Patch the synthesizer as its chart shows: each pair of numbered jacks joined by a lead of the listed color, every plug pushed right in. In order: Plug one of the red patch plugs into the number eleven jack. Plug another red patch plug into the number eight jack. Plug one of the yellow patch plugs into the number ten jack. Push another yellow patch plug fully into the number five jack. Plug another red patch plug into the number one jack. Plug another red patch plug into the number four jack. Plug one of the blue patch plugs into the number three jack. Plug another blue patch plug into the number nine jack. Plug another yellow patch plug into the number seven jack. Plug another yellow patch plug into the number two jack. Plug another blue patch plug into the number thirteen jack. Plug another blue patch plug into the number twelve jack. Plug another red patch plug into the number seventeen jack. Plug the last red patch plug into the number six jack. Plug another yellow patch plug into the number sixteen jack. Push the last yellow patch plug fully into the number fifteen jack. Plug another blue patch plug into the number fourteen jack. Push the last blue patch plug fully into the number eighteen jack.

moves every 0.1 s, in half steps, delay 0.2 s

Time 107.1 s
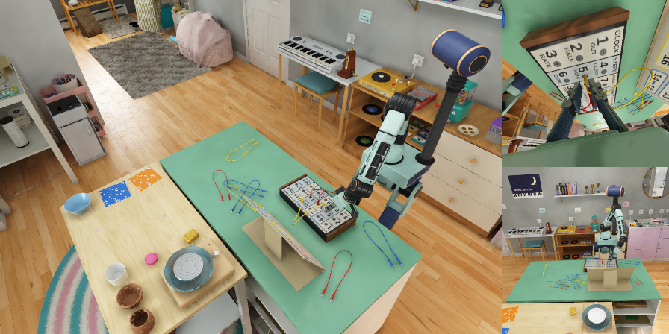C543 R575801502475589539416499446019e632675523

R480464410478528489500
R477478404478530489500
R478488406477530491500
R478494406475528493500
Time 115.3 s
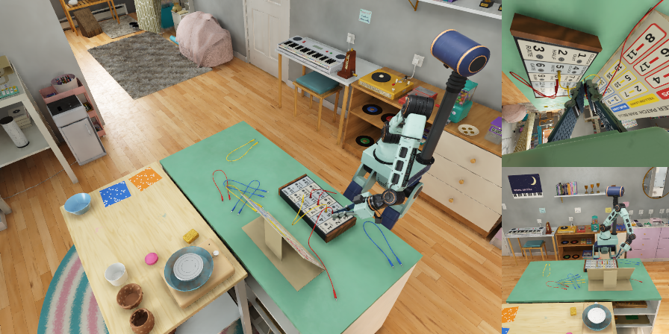C543 R575796485434569528462500408008e646678514

R493538505
R498518502
hold
hold
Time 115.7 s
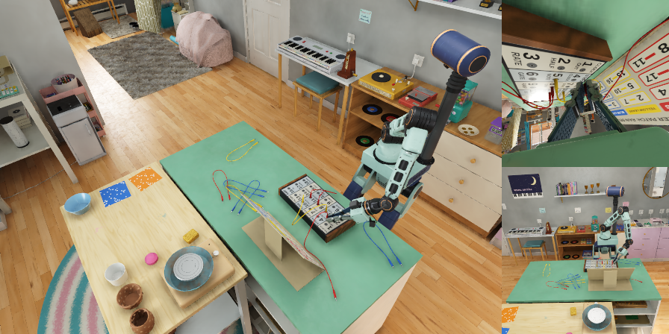C543 R572808488427564524469500405008e647685505

hold
R502508500502500502500
R502514500502500504500
R502514500501500504500
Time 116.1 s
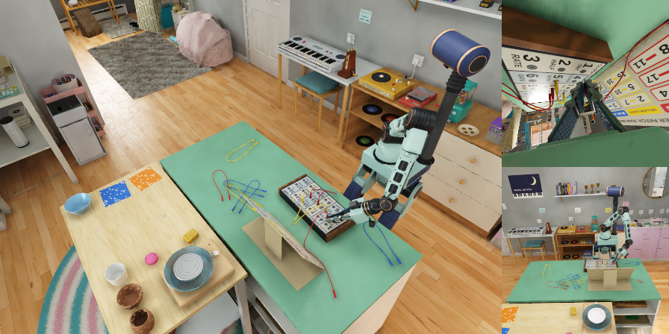C543 R572808488427564524469500405008e647686505

R500512500
R500510500
R500508500
R500508500
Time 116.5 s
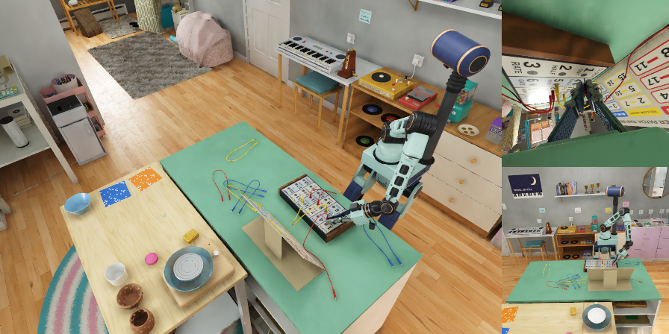C543 R572811488426563524469500405008e648688502

R500510500
hold
hold
hold
